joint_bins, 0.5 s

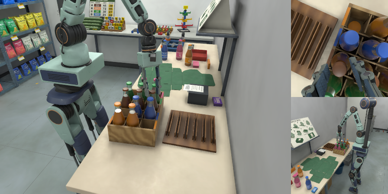R joints 16 21 19 129 -37 28 84, 434 -41 187, 14 -16 -98, -76 -64 0, 45. Torso joints 443. Base. Camera 617 -853 655, -22 83 -52, 97 26 0

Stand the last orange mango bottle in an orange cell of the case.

145 100 146 121 165 157 90 83 128 128 128 128
